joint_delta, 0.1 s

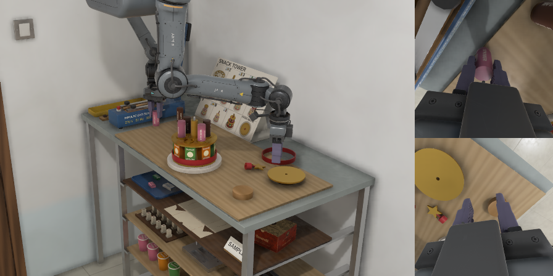R joints -7 -6 24 93 25 -84 -3, 333 -398 156, 0 0 -100, -73 -68 0, 42. L joints 49 50 -116 73 -28 -10 144, 324 410 64, 1 0 -100, 51 -86 1, 30. Torso joints 786. Base. Camera -849 -1689 935, 53 76 -38, 82 -57 1

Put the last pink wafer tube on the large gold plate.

L500501500500500500500497
